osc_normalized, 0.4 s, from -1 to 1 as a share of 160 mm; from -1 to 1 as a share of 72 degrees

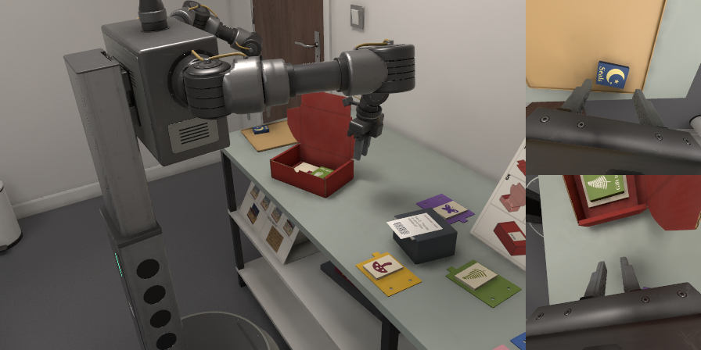R 541 -160 155, -5 16 -99, 95 31 0, 24. L 536 474 76, 2 5 -100, -95 32 0, 69. Base. Camera -273 -1158 809, 39 78 -48, 87 -48 -8

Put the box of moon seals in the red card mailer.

[0.000, 0.000, 0.000, 0.000, 0.000, 0.000, 0.56, 0.015, -0.012, -0.204, 0.000, 0.001, 0.012, -0.25, 0.000, 0.000, 0.000]
